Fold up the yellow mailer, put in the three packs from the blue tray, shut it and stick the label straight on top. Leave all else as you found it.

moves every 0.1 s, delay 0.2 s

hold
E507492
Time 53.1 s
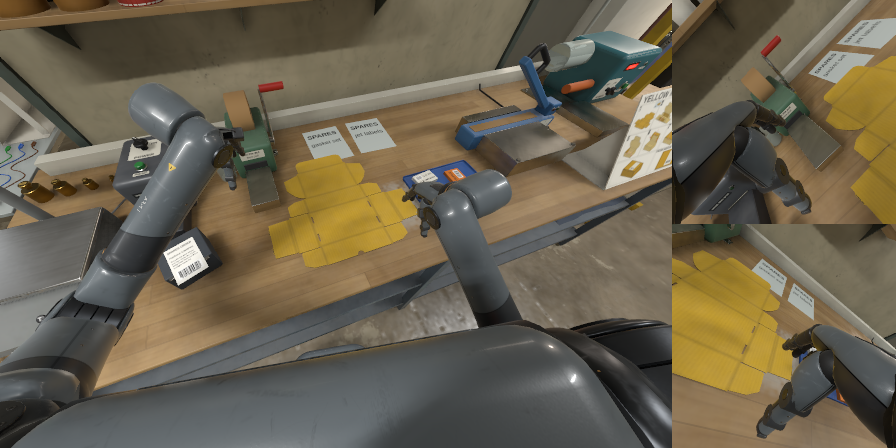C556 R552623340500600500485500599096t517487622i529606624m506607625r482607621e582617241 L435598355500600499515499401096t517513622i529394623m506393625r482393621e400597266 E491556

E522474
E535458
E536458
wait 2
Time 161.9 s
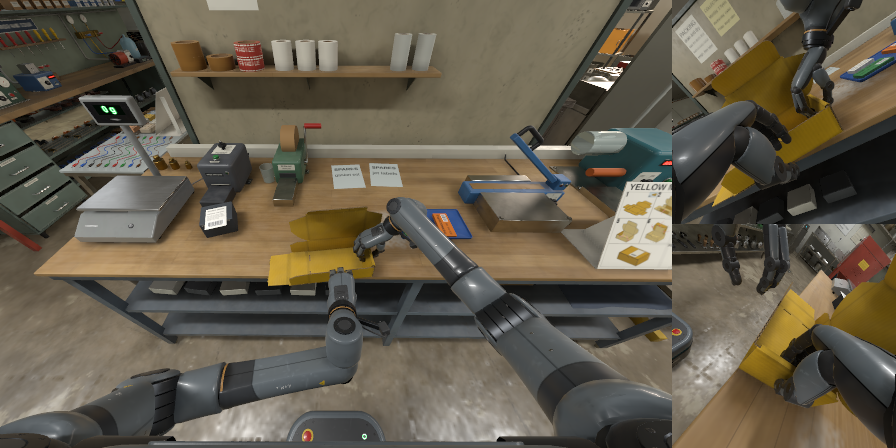C545 R526660366498600502400498494013t516537622i525566624m506568623r486568620e576603287 L506650332505591542511541410030t517477624i526430625m506430624r485430621e421619261 E500546

L487488535481501502500e507492522
L487497539481501501500e508490524
L486502541480501501500
L486506540481501501500
L489521534486501501500
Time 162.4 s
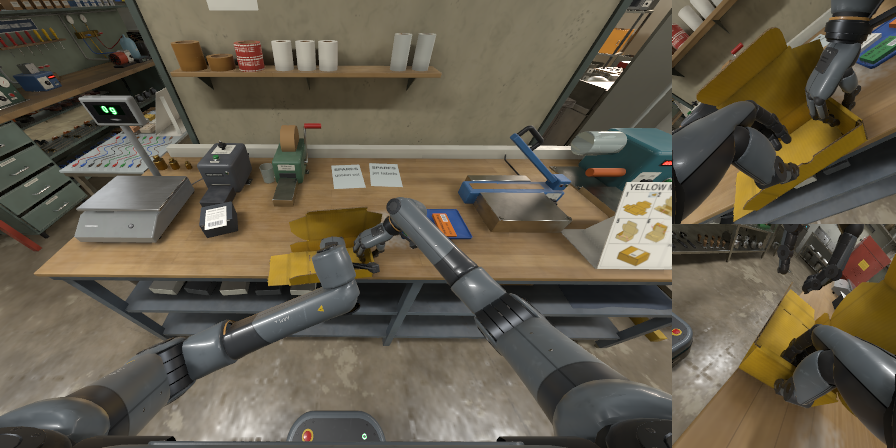C545 R526660366498600502400498494013t516537622i525566624m506568623r486568620e576603287 L499640347502600508509508401030t517477624i526430625m506430624r485430621e423615272 E500546

L492537528490500501500
L495544520495500500500
L499544513
R504518499 L500538507
R504515499 L500530504
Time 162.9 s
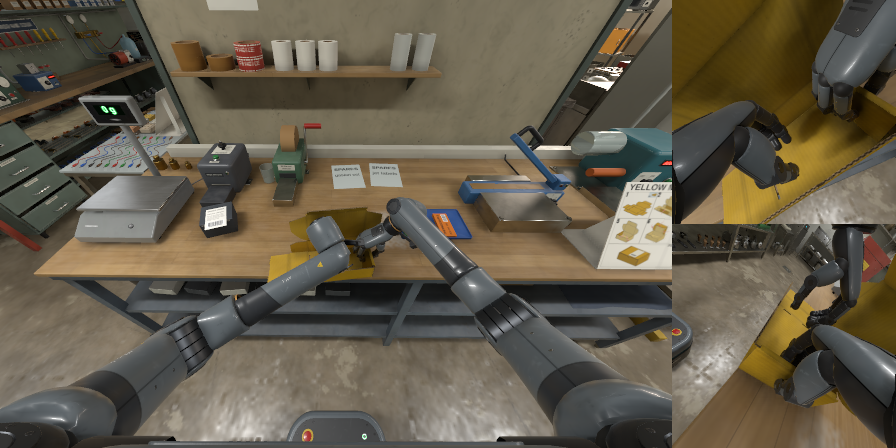C545 R526660366498600502400498494013t516537622i525566624m506568623r486568620e576603287 L494655359501599488508487401030t517477624i526430625m506430624r485430621e429612280 E500546

L501527502e501502498
R503514499 L501524502
L500517501i500499500
hold
L500516498497500501500i500495501m500498501
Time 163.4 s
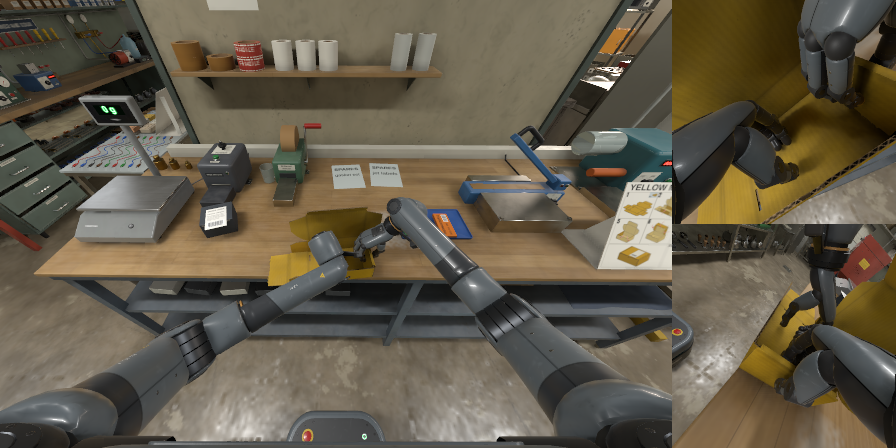C545 R527660366499600501400499494011t516538622i525565624m506567623r486567620e576603287 L494666361502600490508490401027t517477624i525434624m506432624r485430621e430613279 E500546

Li501494502m500497502
L500515498i501493502m500496502
Rt506529484i498481493m500494498r500497500
Li501491503
R499510500 Lm500495503
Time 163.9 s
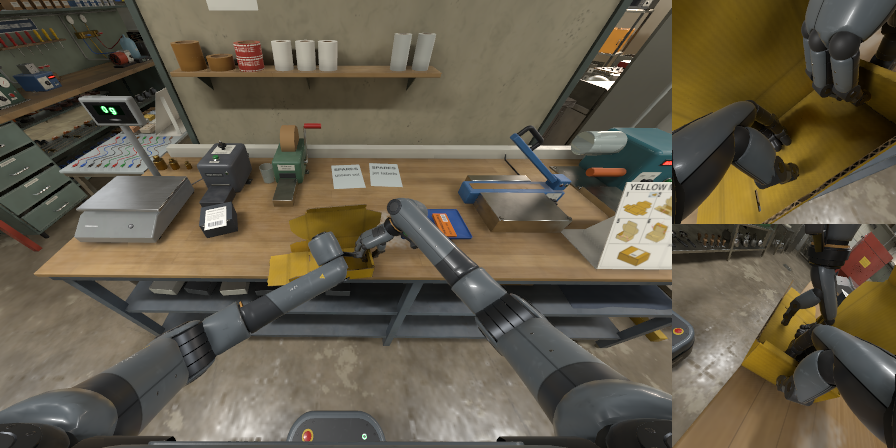C545 R527660366500600501400500494003t516542620i525561623m506564622r486565620e576603287 L494666361501600491508491401027t517477624i525434623m506432623r485430621e430613279 E500546

R498507500499499503500r500496499 Li501490503
R498504501500499505500 Li501489503m500494503
R498502501499500506500 Li501488502
R498501501499500507500
R498501501499500508500 Li501486502m500492502
R498500501499499507500 Li501485503
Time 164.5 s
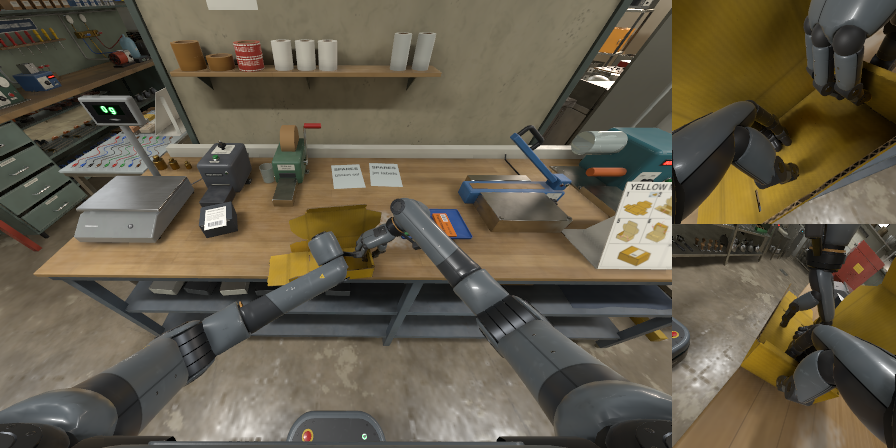C545 R527660366495600501400495494004t515542620i525561623m506563622r486565620e576604286 L494666361501600491508491401027t517477624i525434624m506432624r485430621e429613278 E500546

R498500501499499504500 Li501484503
Lm500491503
Li502483503
Li502482502
Li502481502m500492503
hold
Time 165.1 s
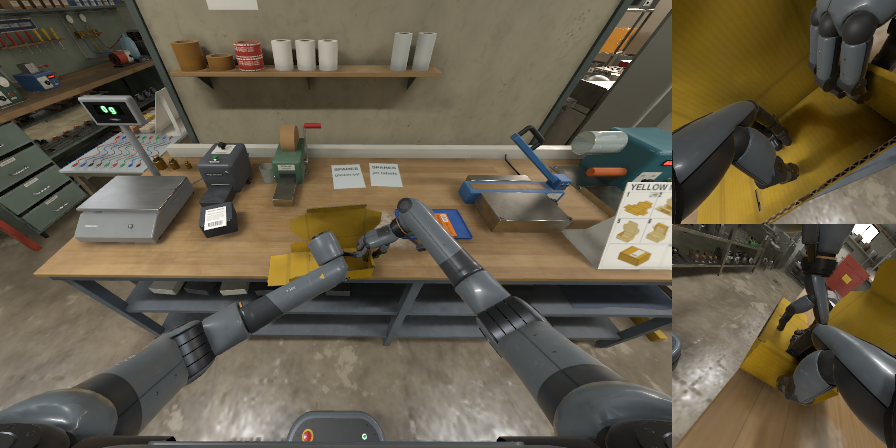C545 R528660365486599500401486494003t515542620i525561624m506563623r486565620e576604286 L494666360501600491508491401028t517477624i525434624m506431624r485430621e429613278 E500546

Li502480502m500492503
Li502479502
hold
R497502502500500498500 Li502478502m500492503
R497505502501500495500 Li502478501
R497507502501499494500 Li502477501m500492503
R497509502500499494500
R497511502500500493500 Li502480501
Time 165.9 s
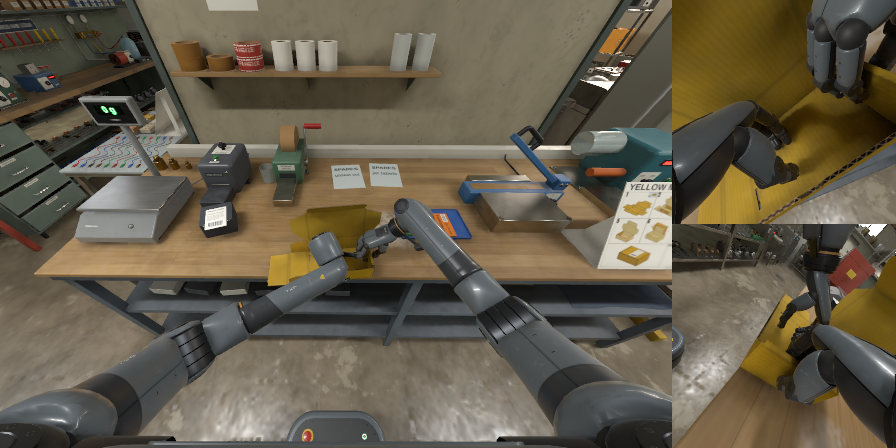C545 R528660366491600501401491494003t515542620i525561624m506563622r486565620e576604286 L494666361501600491508491401030t517477624i526431625m506429625r485430621e429613279 E500546

R497513502500500493500
R498514502499500494500 Li502482501m500495502
R498515502499500495500 Li502483501
Li501484501m500496502
Li501485501
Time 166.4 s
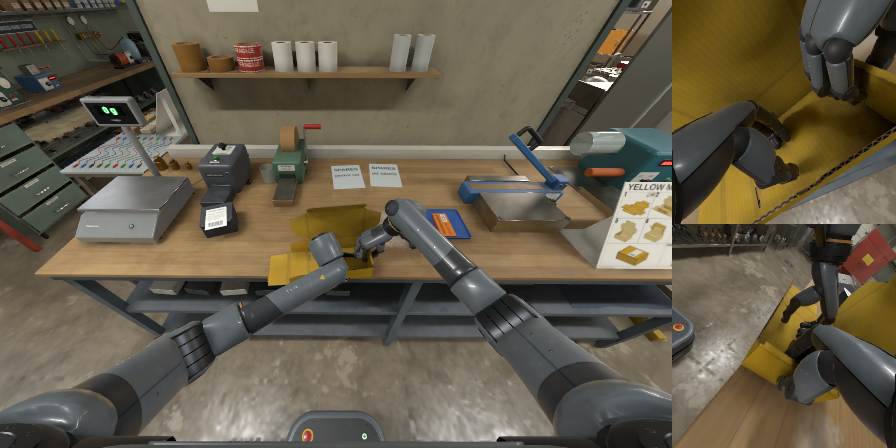C545 R527661367502600503400502494003t515542620i525561623m506563622r486564620e576604288 L494666361501600491508491401033t517477624i526427625m506427625r485430621e429613279 E500546

Lm500497502
Li501486501
Li501487501m500498502
hold
R499515502 Li501488502m500499502
R500517502498500497500
R500518502499500495500 Li501488502
R500520501499499494500 Li501488501m500499501
R500521502499499493500 Li501489501
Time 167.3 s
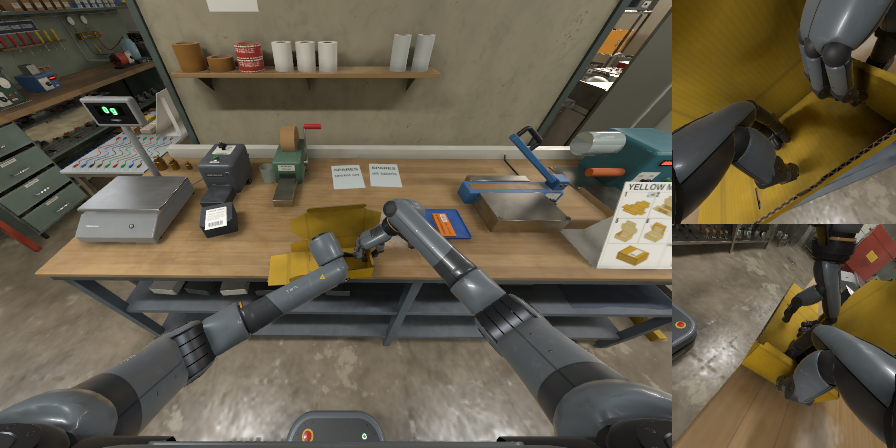C545 R527661367505600504400505495003t515542620i525561623m506563622r486564620e575603288 L494665361501600492508492401032t517477624i526428625m506429625r485430621e429613279 E500546

R500522502498500493500
R500523502498500494500
Li501490500m500501500
Li501491500
hold
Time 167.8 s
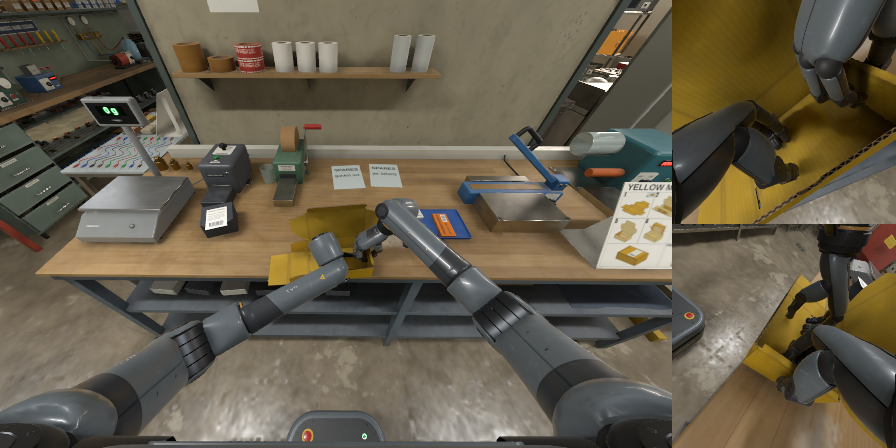C545 R527661367515599505401515494004t515541621i525560623m506562621r486563620e575603289 L494665361501600492508492401032t517477624i526428626m506428626r485430621e430613280 E500546

Li501492501
Lm500501500
Li501493501m500502500
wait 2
R504521502 L499496501i501494502
R505520502 L499475501
L499458503i500502500
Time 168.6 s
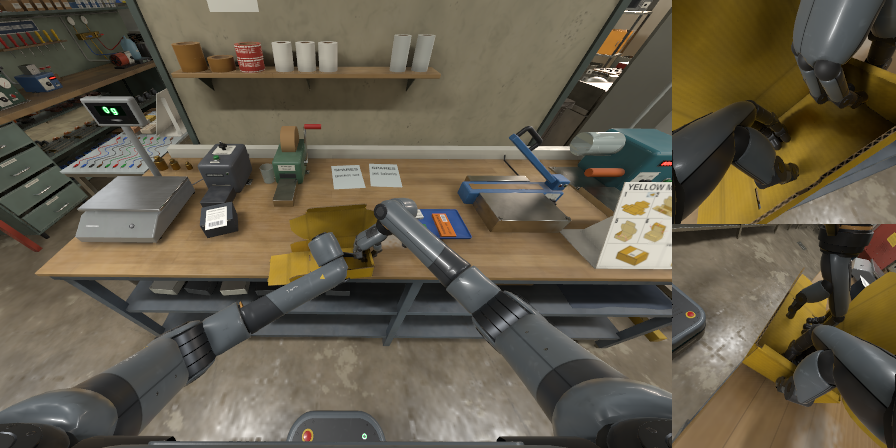C545 R527661367515599505401515494004t515540621i525559622m506561621r486563619e575603289 L494665361501600491508491401032t517477624i526426625m506430625r485430621e430613280 E500546

L499454498i499507499
L503459490502500500500i499507499e492496502
L508467482506500500500i500505499
L512484474510499500500
L515499470514498500500
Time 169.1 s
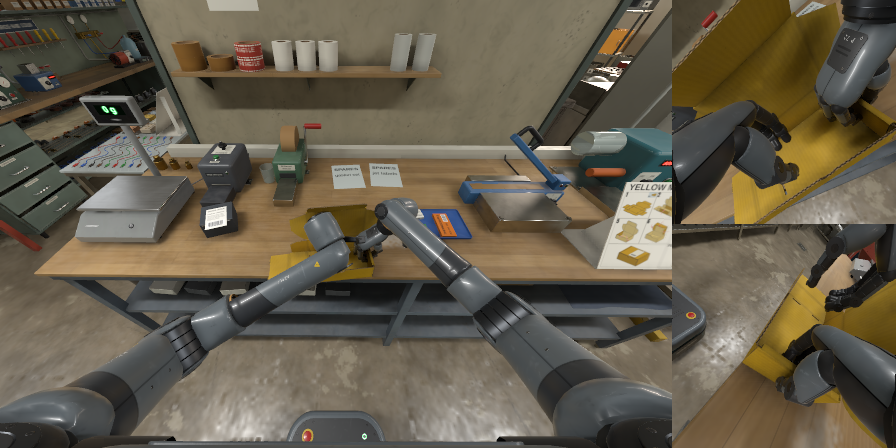C545 R527661366515599505401515494004t516540621i525559622m506561621r486563619e575603288 L494643356502600493508492401031t517477624i526428625m506430625r485430621e427611280 E500546

L518505467516499499500
L518507467517499499500
L517515471517499498500e494509479
L516524476516500498500
L513537485514501498500
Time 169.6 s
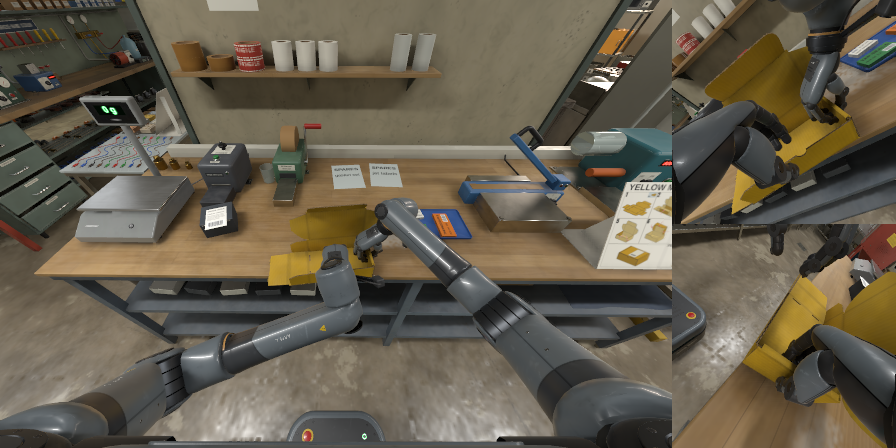C545 R527661366515599505401515494004t516540621i525559622m506561621r486563619e575603288 L502641338503598521511521403030t517477624i526430625m506430625r485430621e423617269 E500546

L511544493512501498500
L507532499508501499500
hold
hold
L500503504
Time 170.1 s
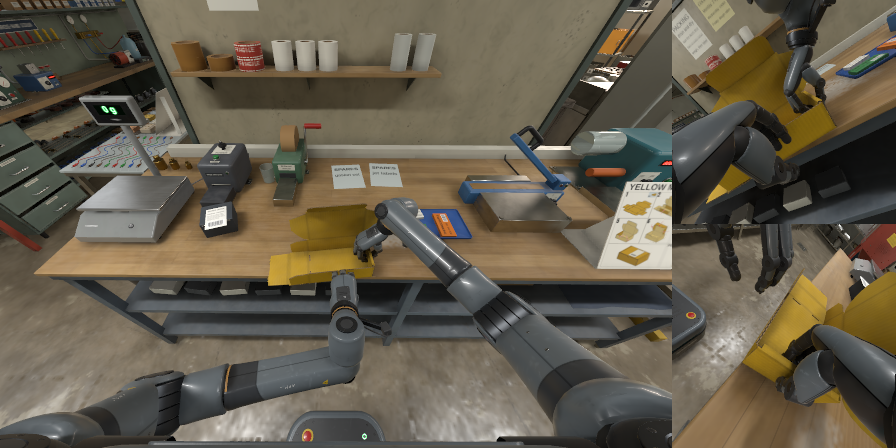C545 R527661366515599505401515494004t516540621i525559622m506561621r486563619e575603288 L508656331505590542510542410030t517477624i526430625m506431625r485430621e422620261 E500546

L500503505
L501505509501500500500e500498505
R504520501 L501508513504500501500
L501508514504500501500
L501507513503500500500
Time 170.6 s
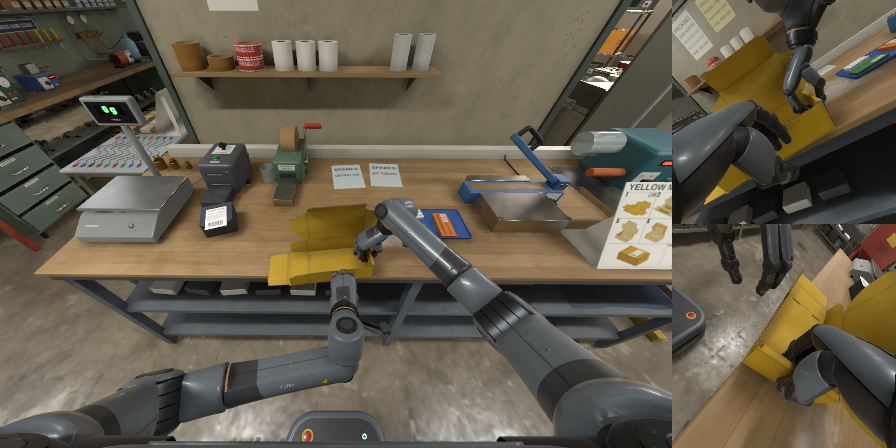C545 R527661366515599505401515494004t516540621i525559622m506561621r486563619e575603288 L508657333506590544510544411030t517477624i526430625m506430625r485430621e422620262 E500546

L500504512
L500503510
L500503510
L500503509
L500503509
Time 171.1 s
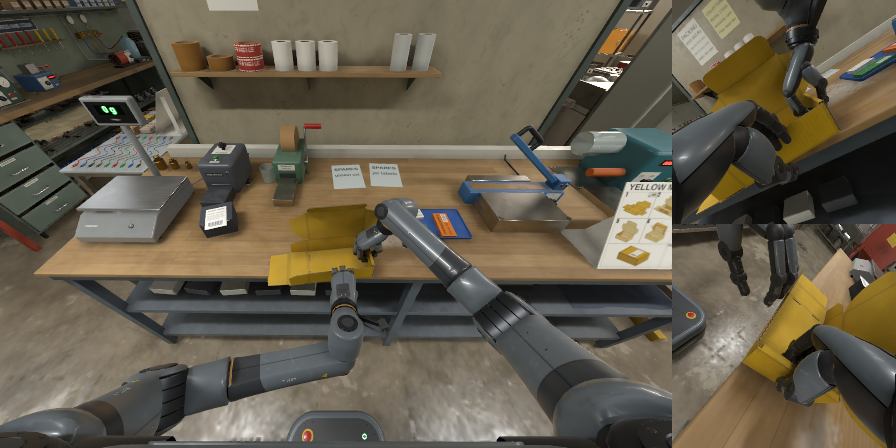C545 R527661366515599505401515494004t516540621i525559622m506561621r486563619e575603288 L508658337505588548510547413030t517477624i526430625m506431625r485430621e423619264 E500546

L500503509
L500503508m500499500
hold
Lr500499501
Lr500498501
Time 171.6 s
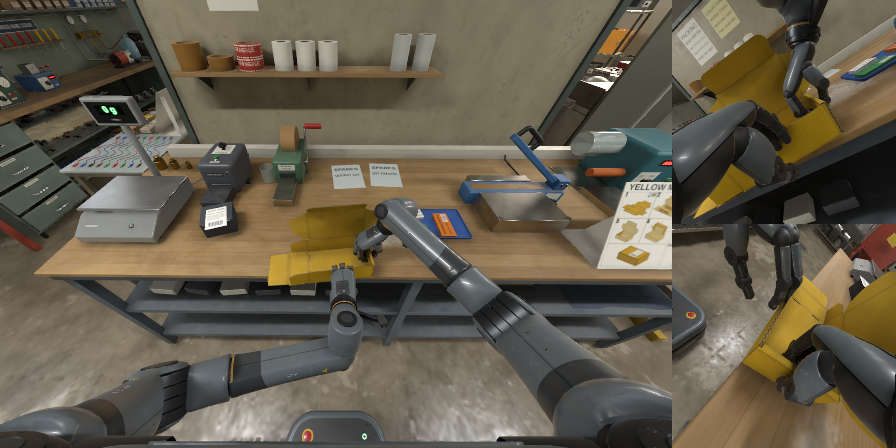C545 R527661367515599505401515494004t515540621i525559622m506561621r486563620e575603288 L507658339505587548510548413030t517477624i526430625m506431625r485431620e423619265 E500546

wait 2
R504518501 L494495491499502499500t500505500i500495500m500493500r499493500
R504516501 L485486480499504497500t500509500i501491500m500488500r499490500e470494487
L469483486498507494500i501492500m500492500e452484487
L456483499498509492500e440472487
L450483506498510491500i500499500r500499500e437462486
L450483508497510491500m500501500e442455484
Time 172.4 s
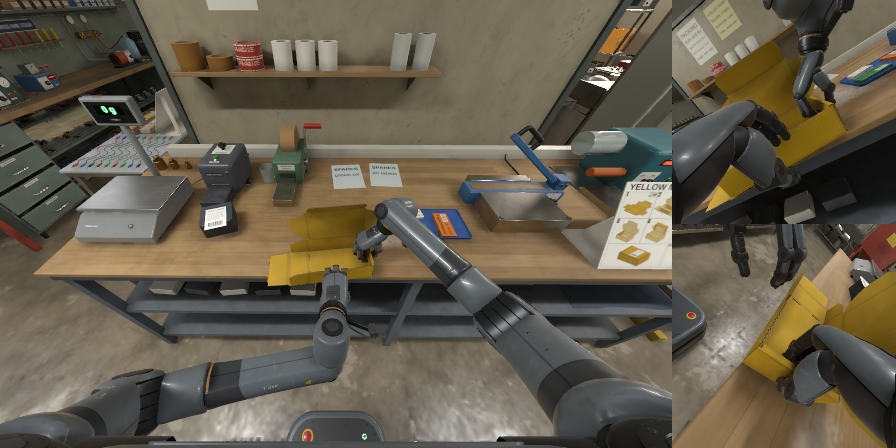C545 R527661366515599504401515494004t515541621i525560622m506562621r486563620e575603288 L500653332512587547507546412045t517484624i526423625m506421625r485422621e411616260 E500546

L453487510496511490500e449451484
L457493512494511489500e459451485
L463502515491510489500
L470509517489510490500
L475514518488510490500
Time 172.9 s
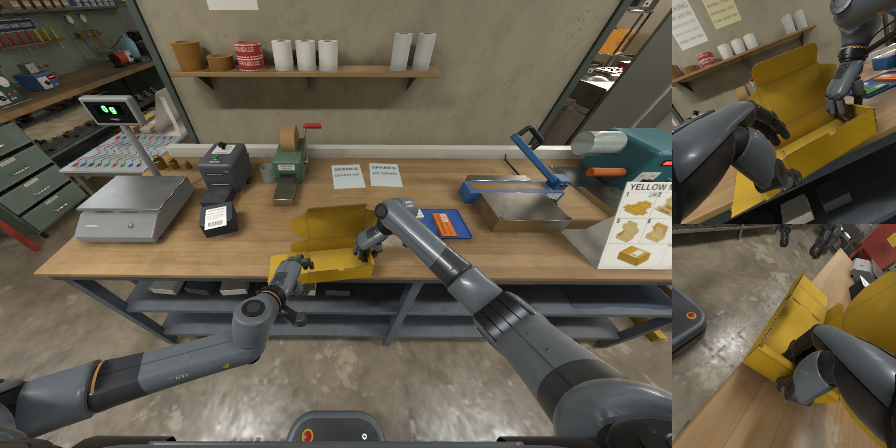C545 R527660366515599504401515494004t515541621i525560622m506562621r486563620e575603288 L475644335536586537498540409048t517486624i526422625m506421625r485421621e382592252 E500546

L480517518488509490500
L489527517490507491500
L499535517492505494500
L504530522495500497500
L505518528498495499500
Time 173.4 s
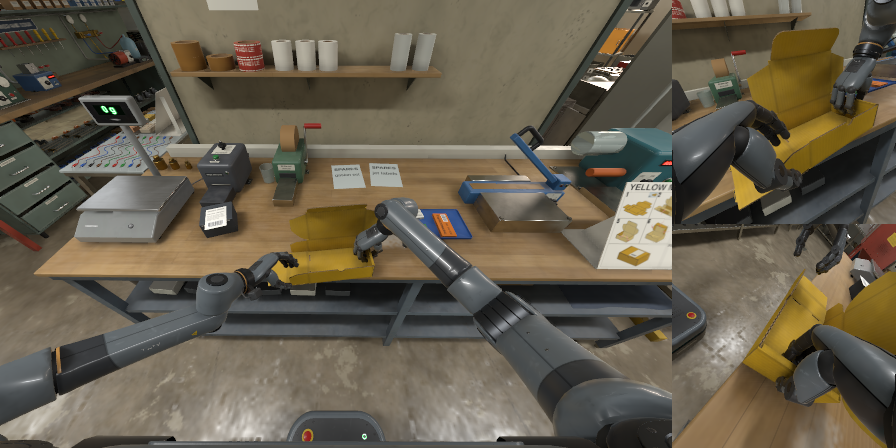C545 R527661366515599504401515494004t515541621i525560622m506562621r486563620e575603288 L463650340555582514488524404048t517486624i526422625m506421625r485421621e379587251 E500546

L506509531500494500500
L508504532500495501500
L515502530500495501500t500499500
L522502524500495500500
L528502515500494500500t501497499e513504519
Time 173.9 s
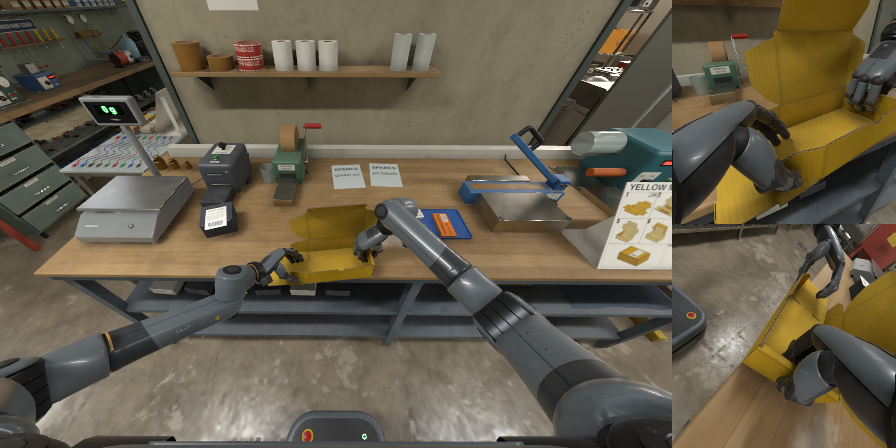C545 R527661366515599504401515494004t515541621i525560622m506562621r486563620e575603288 L466660354559580512493519402049t517487624i526422625m506421625r485421621e387594261 E500546

L530502508500493501500e513505516
L530502503500493500500e513508510
L528502500499493500500e513509507
L517502501e508506504
L507503501t501501501e503503501
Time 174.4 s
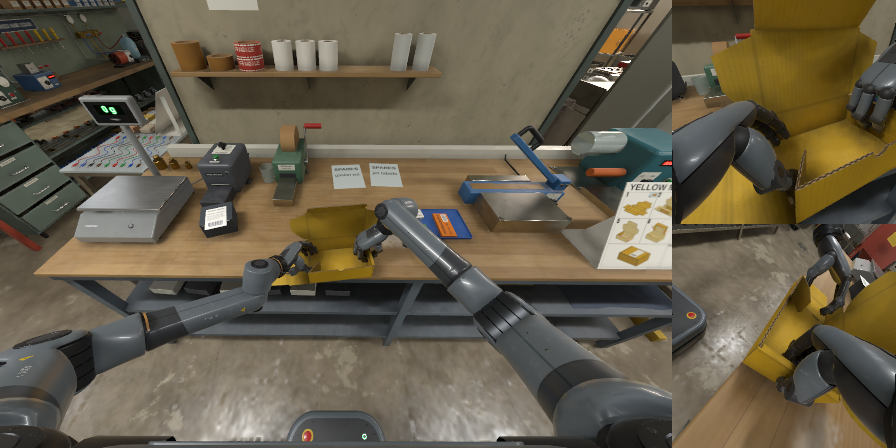C545 R527661366515599504401515494004t515541621i525560622m506562621r486563620e575603288 L479660360557580518504520402046t516484623i526422625m506421625r485421621e394597270 E500546

L502503502e500501499
Le500501499
Lt501502500
L497502503
L479500504500502500500
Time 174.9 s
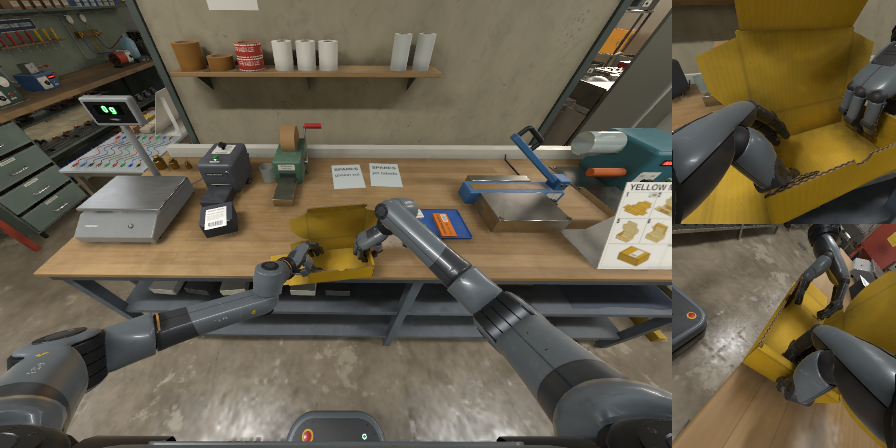C545 R527661366515599504401515494004t515541621i525560622m506562621r486563620e575603288 L484660360556580520507519402046t517484624i526422625m506421625r485421621e396599271 E500546

L462499504500504500500
L469500503
hold
L500502504t499500500
L502502504
